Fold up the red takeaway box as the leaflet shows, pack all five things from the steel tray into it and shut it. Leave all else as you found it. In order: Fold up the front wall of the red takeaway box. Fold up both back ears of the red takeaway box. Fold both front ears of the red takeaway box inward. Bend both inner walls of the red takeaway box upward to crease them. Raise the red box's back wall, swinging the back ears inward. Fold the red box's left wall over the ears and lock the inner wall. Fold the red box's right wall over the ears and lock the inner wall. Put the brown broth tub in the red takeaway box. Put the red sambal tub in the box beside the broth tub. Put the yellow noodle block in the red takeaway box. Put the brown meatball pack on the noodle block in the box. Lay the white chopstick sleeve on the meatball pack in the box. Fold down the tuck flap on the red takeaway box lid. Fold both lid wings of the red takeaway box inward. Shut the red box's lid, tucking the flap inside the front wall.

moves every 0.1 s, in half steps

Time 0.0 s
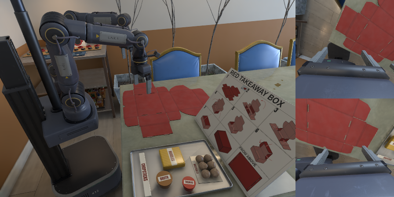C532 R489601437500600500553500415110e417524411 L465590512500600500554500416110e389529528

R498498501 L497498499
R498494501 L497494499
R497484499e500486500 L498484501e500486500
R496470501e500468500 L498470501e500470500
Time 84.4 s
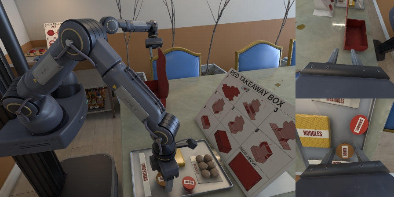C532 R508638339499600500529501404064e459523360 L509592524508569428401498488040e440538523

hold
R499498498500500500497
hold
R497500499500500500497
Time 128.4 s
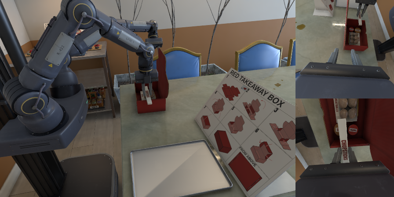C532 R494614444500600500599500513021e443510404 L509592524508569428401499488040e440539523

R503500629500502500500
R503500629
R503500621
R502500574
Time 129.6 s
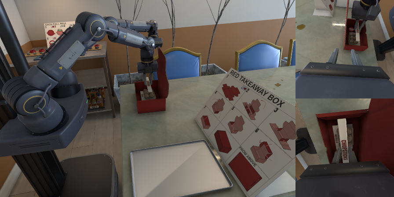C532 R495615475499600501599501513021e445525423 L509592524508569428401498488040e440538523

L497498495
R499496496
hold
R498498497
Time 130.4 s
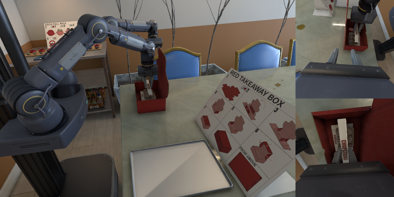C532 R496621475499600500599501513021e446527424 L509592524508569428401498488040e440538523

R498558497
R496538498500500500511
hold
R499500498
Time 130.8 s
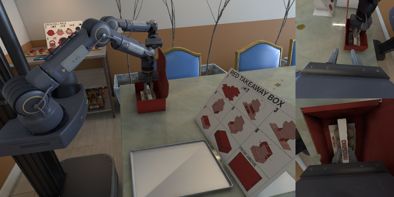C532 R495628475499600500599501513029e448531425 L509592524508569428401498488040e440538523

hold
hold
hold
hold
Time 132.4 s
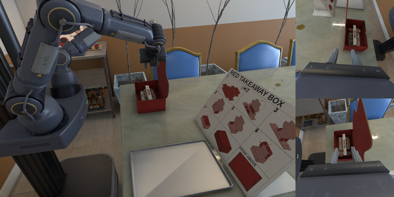C532 R501575448491571570599500512040e445506369 L508592524508569428401498488040e439538523

R560436464527500504500
R580450482514500503500
R579466495
R548482499
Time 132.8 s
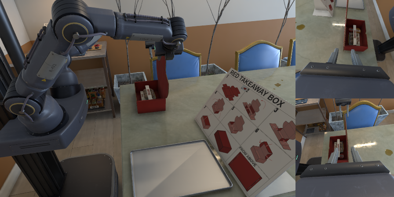C532 R518566445490564576599501512040e452513367 L509592524508569428401498488040e439537523

R514494500
hold
hold
hold
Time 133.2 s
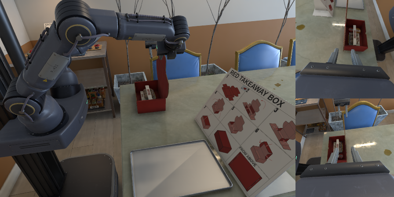C532 R518565445490564576599501512040e453515368 L508592524508569428401499488040e439537522

hold
hold
R495516521500500500486 L500516478499500498486
R493534543 L503536462
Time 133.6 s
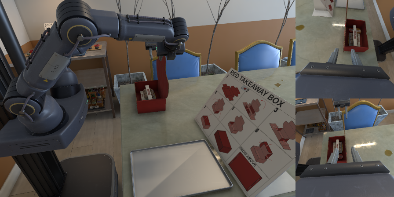C532 R518568448490564576599501512040e454515369 L509594521508569428401499488039e439537522

R492542552 L506542455
R492538549e516514530 L503538459
R493524529e510508522 L500522471
hold
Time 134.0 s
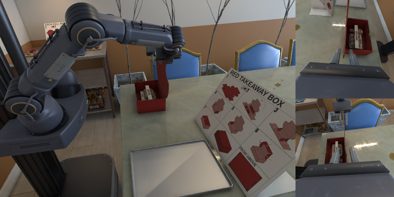C532 R517575457490564576599501512031e457517374 L510601514508569428401499488026e441535519

R498498497
R499498498500500500474 L499498498502500499474
hold
hold
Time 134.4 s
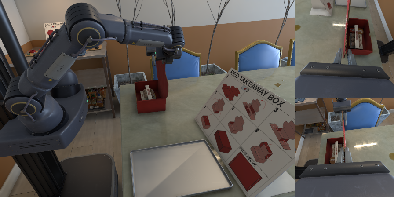C532 R517575457490564576599501512003e457517374 L510601514508569428401500488010e441534519

hold
hold
hold
hold
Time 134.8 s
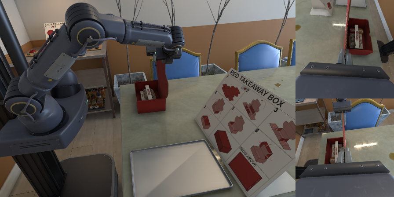C532 R517575457490564576599501512002e457517374 L510601514509569428401500488002e441534519

hold
R491500497504500478500
R482500495506500455500
R479502495507500449500
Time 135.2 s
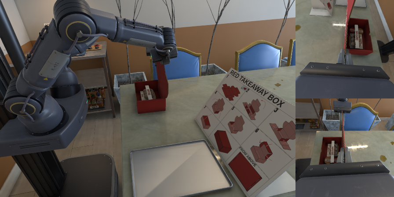C532 R515575456503563578597480512002e453513370 L510601514509569428401500488002e440534519

R479504495505500448500 L497498499499500503500
R482506495506500445500
R483508497507500447500
R485510496507500447500
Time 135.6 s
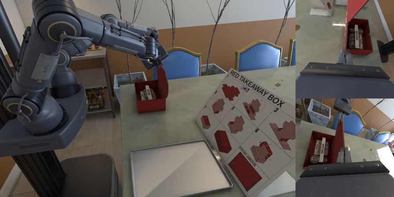C532 R511576456527553581582443510002e447510359 L510601514508569428401500488002e441535519

R483514497507500447500
R486516497507498447500
R489518498507498449500
R491516497507498449500
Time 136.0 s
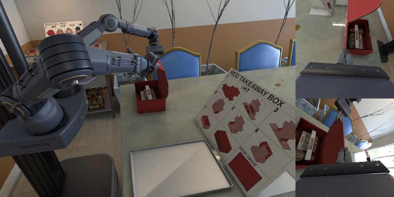C532 R508580455545534583552415507002e455529340 L510601514508569428401499488002e441535519

R492516498508498451500e538628452
R494516499508500451500e529620468
R494516499508500448500e523620480
R497516499507500447500e517616489
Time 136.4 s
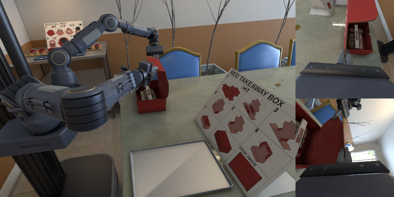C532 R507583455553513584521402503002e461555332 L510601514508569428401499488002e441535519

R497512499508500451500e509598496
R497506499505502468500e504566499
R497498499503502493538
R500488500498500528500
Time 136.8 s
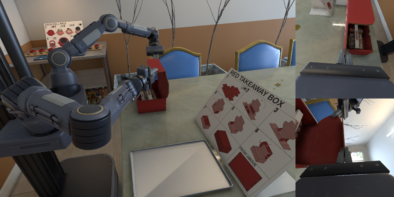C532 R507585455554502584503400500002e462568331 L510601514508569428401499488002e441535519

R503478501492500556500
R506476501491500569500
R504474495491500572500
R494460463492500566500
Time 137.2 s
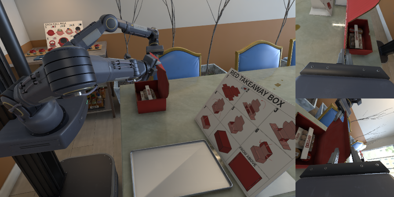C532 R508579454545533583551414507041e456534337 L510601514508569428401499488002e441535519

R485446432493500561500
R498470416491502564500
R521506418489502568500
R541536419486502572500
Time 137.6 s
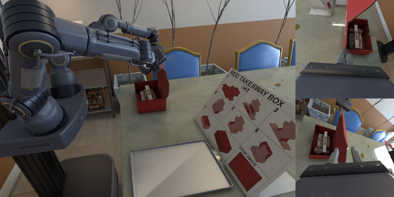C532 R509575439527554580583444510040e441514341 L510601514508569428401499488002e441535519

R546558425484500572500
R547576444484500572500
R543580468485500566500
R525556488489500541500
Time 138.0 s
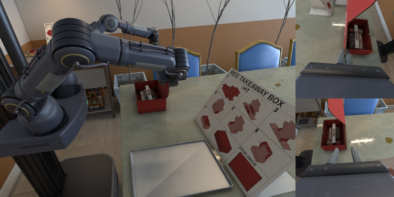C532 R521591427492569572599499513040e456524351 L510601514508569428401499488002e441535519

R507520495
L496498498
R496496498500500500500
hold
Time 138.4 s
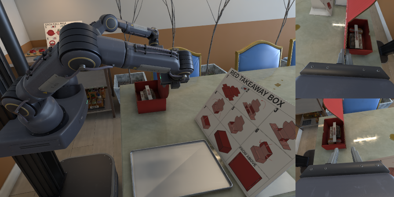C532 R521592427490569572599501513040e459526353 L510601514508569428401499488002e441535519

hold
hold
hold
hold
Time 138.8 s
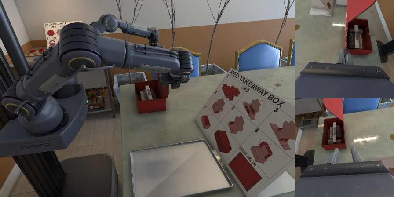C532 R521592427490569572599501513040e459526353 L510601514508569428401499488002e441535519

R498498501
hold
hold
hold
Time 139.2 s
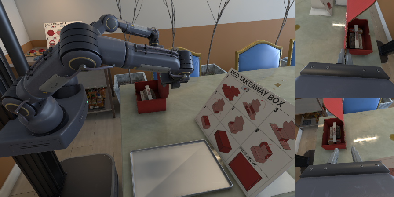C532 R521592427490569572599501513040e459526353 L510601514508569428401499488002e441535519

R495518518501500497486
R493536536
R493544543500498500500
R495538539499498498500
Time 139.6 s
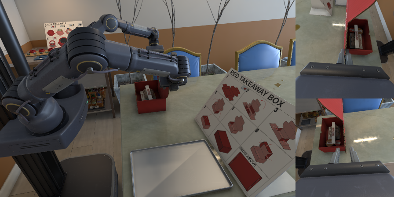C532 R520599434490569571599501514026e461529356 L510601514508569428401499488002e441535519

R495524525501498497500
hold
hold
R499498498500500500474
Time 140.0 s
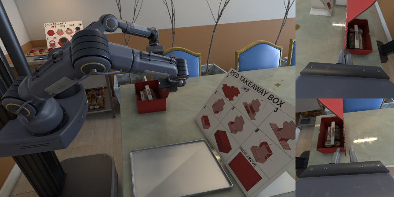C532 R520601437490569572599499514020e463531357 L510601514508569428401499488002e441535519

hold
hold
hold
hold
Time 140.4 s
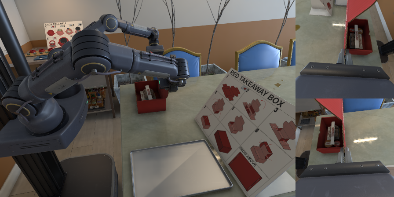C532 R520602437490569572599500514002e463531357 L510601514508569428401499488002e441535519

hold
hold
hold
hold
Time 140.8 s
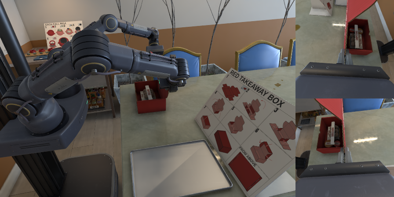C532 R520602437490569572599500514002e463531357 L510601514508569428401499488002e441535519

L498498501
hold
hold
hold
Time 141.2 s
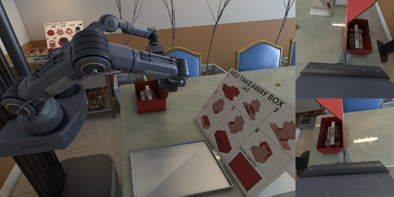C532 R520602437490569572599500514002e463531357 L510601514508569428401499488002e441535519

R490498500500520500500 L487498499502478499500e473458506
R480498499500542500500 L476498497501458497500
R473498499501552497500 L469498494501450497500
R476498500500550500500 L474498491500450500500
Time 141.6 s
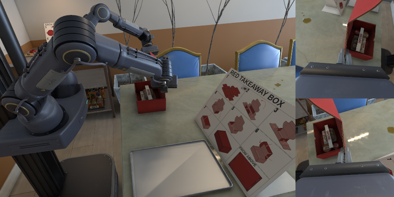C532 R516602437512569572599499484002e456523353 L506601513530569434408501460002e431522519

R478498503501548502500 L480498489499450503500
R480498506498550501500 L481498486499448503500
R478498507498550501500 L480498485500448500500
R480498509500548500500 L482498484500452500500
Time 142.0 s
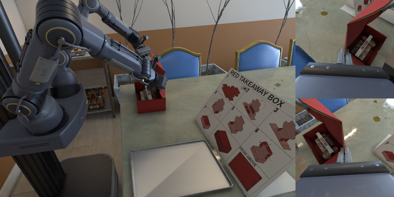C532 R512601438534569564588500453002e449513356 L502601511550569448428500431002e420509515

R482498512500550500500 L483498482498452501500
R483498514498548501500 L486498480498452501500
R482498517500548500500 L488496479500450500500
R484498516500546500500 L491496480499454498500
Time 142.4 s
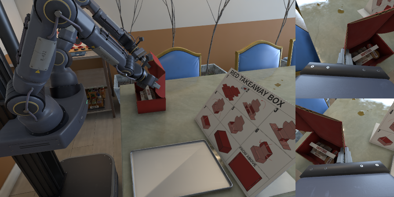C532 R508601441558569544561500421002e441503373 L499601506568569474463501407002e411502511

R489500512500536500500e474482576 L493498486499466498500e475496512
R492502510501524497500e489496544 L495500489499478498500e485502517
R495502506501518497500 L495500489498482497500e497498502
R493500507501516497500 L491500487498482497500e505492479
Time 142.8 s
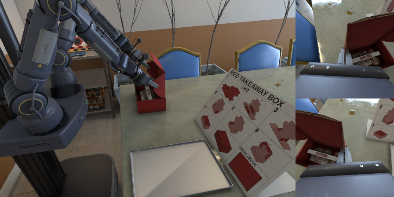C532 R507602443566568533545500411002e437500385 L498601504572568486480500402002e407501513

R492500506502518496500 L491500487498482497500
R490502507501522494500 L494502485499478496500
R491502511503528493500 L495502482498470494500
R490502514504532492500 L494502480498466494500
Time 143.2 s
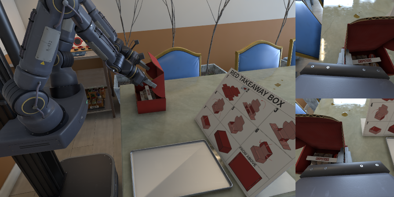C532 R505602445574565520526500403002e435501394 L497602502576564501501501400002e412497498

R487504513505534489500 L493504478496464491500
R485506513506536484500 L491508480495464486500
R481514508506524474500 L484514487499476474500
R477520501507508461500 L476522493501490463500
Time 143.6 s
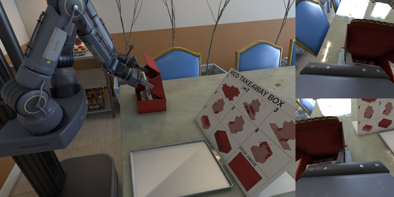C532 R501605447585552505505502400002e434505408 L494604498584551517521498402002e421499478

R474526498507500457500 L473528496505498458500
R474528498506500455500 L474530498505500458500
R477530499506500455500 L478532496505500458500
R481530496507500457520 L481532496505498458500e602640476
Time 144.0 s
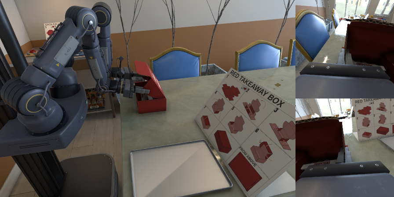C532 R497610447597525507506505400002e436520427 L490610498595524519521496402002e444520475

R486522497506500469500 L487522495502500472500e564604476
L493508497500500490500
R497500499501500497500
hold
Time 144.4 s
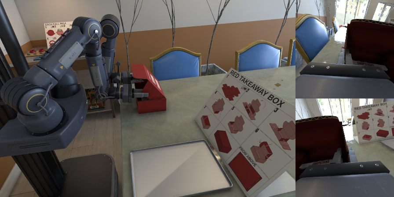C532 R495614447599511508507506400022e437529435 L488613498597511520521495402002e452533472

R499498498
R496496498
R463494496
R422490493498500501508
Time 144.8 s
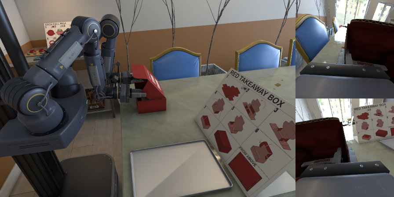C532 R490613446599511508507506400022e436529435 L488613498597511520521494402002e452533472

R423482483490488510500
R454476471477472520500
R487474460469462529500
R504474456462456533500
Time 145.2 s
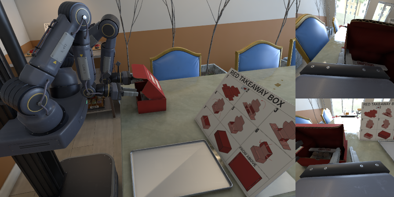C532 R482608440592530525529491405030e431515427 L488613498597511520520494402002e452533472

R510474454460452537500
R509476457460452537531
R509472470462454533500
R508468483462454533500 L499500498
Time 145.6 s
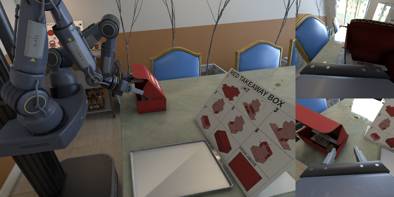C532 R484603433571558540561478423058e425495391 L488613498597511520521494402002e452533472

R508464497462456533500
R510462508462456533500
R510458515462456536500
R512454514460454537500
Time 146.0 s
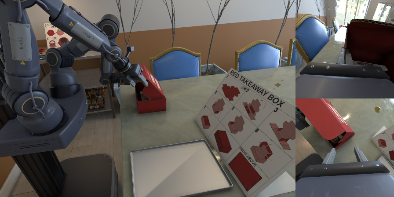C532 R488593434536586537589480459061e420492375 L488613498597511520521494402002e452533472

R508454519460452537500
R508456529458452538500
R504466545462456533500
R501482572469464529500
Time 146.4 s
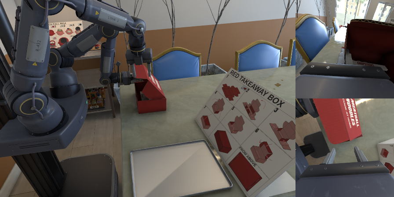C532 R490585442502599516600498496061e431496383 L488613498597511520521494402002e452533472

R497498594474472522500
R494506601478476517500
R494516591483480514500
R495532564490486510500
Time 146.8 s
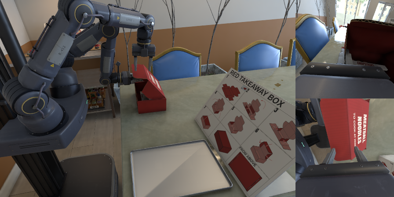C532 R489587461489599501599511511061e442510406 L488613498597511520521494402002e452533472

R499546534495492506500
R503556515e515530529
R512558504e512526518
R527554504
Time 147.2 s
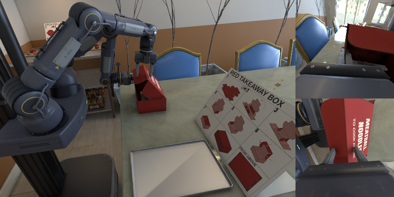C532 R491598466486599498598514514062e446517413 L488613498597511520521494402002e452533472

R531546503 L499498498500502500518
hold
R503512498
hold
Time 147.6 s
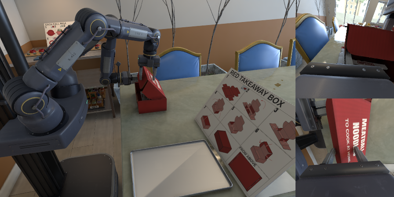C532 R494603466486599498598515514062e449522415 L488614498597511520520495402002e452533472

L499496498499500498500
hold
hold
hold
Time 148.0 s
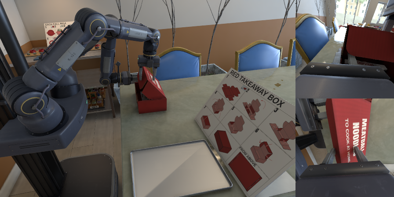C532 R494603466486599498598514514062e449522415 L488613498597511519520494402020e452533472

L479496495
L438492487
L416488497499500506540
L427484528499502516500
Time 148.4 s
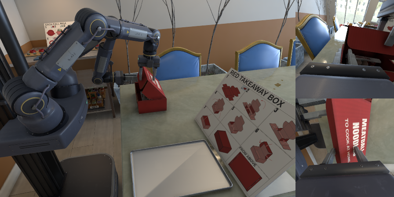C532 R494603466486599498598514514062e449522415 L476612497597514519520494402020e453535472

L456478564497502524500e468440531
L479478594495504535500e438400537
L494478611494504541500e413382540
L495476620495504542500e403388539
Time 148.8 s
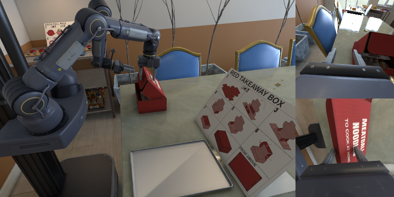C532 R494603466486599498598514514062e449522415 L472607519591539515519495402060e441516481

L492480598498502536500e422424527
L491490547499500520500e462466509
L497498509
hold
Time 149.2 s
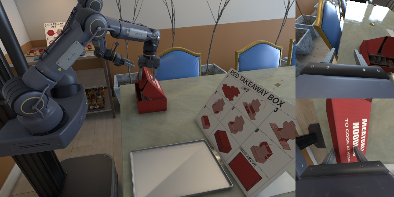C532 R494603466486599498598514514062e449522415 L471605529585551514518497402060e431506485

hold
hold
hold
hold
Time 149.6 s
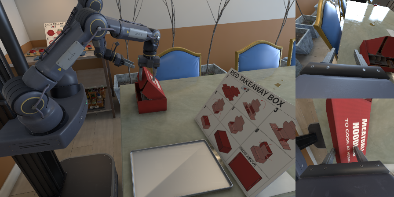C532 R494603466486599498598514514062e449522415 L471605529585551514519497402060e431506484

L499498496
hold
hold
L499500498
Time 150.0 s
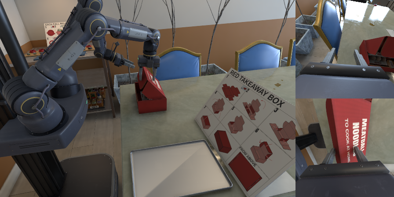C532 R494603466486599498598514514062e449522415 L471605528585551514519497402060e431506484

hold
R499502498501500497500
R492514496502500482500
R483530492505500465500 L499498498
